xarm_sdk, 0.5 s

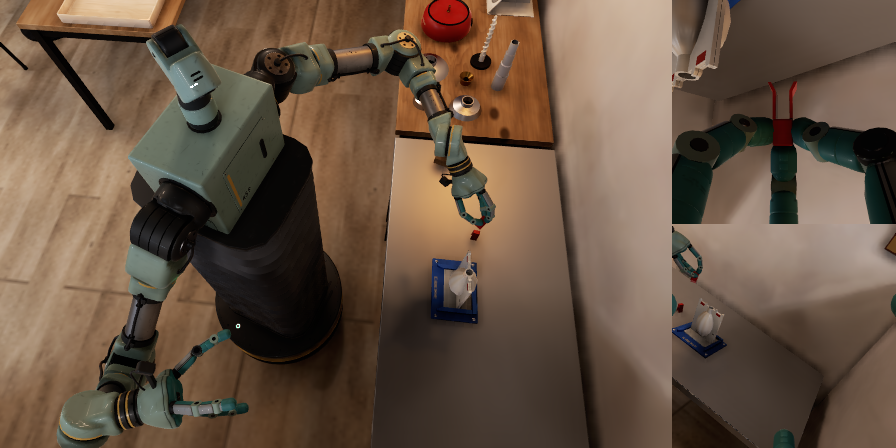R 292 -401 492, 76 64 -7, 64 -77 -4, 142, tips 0 -82 147, 71 41 147, -71 41 147. L 621 238 234, 67 -33 -67, 5 92 -40, 7, tips 0 12 145, 10 -7 146, -9 -5 144. Base. Camera 517 -401 1290, -21 39 -90, 91 42 -3
right.set_servo_cartesian([292.2, -401.2, 492.1, -148.1, -85.2, 8.2])
right.set_gripper_position(850)
right.move_thumb(0.0, -81.8, 146.7)
right.move_index(70.7, 40.8, 146.7)
right.move_middle(-70.7, 40.8, 146.7)
left.set_servo_cartesian([621.5, 238.4, 233.9, -149.2, 38.7, -162.5])
left.set_gripper_position(42)
left.move_thumb(0.0, 12.0, 145.1)
left.move_index(10.3, -7.2, 146.1)
left.move_middle(-8.5, -5.1, 143.7)
base.move(0.0, 0.0, 0.0)

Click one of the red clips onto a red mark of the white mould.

right.set_servo_cartesian([292.2, -401.2, 492.1, -147.5, -85.3, 7.6])
left.set_servo_cartesian([635.6, 156.0, 238.0, -147.1, 41.3, -186.0])
left.set_gripper_position(146)
left.move_thumb(1.0, -14.9, 127.1)
left.move_index(-20.7, 18.9, 114.1)
left.move_middle(15.5, 8.9, 125.7)
base.move(0.1, 0.1, 0.0)
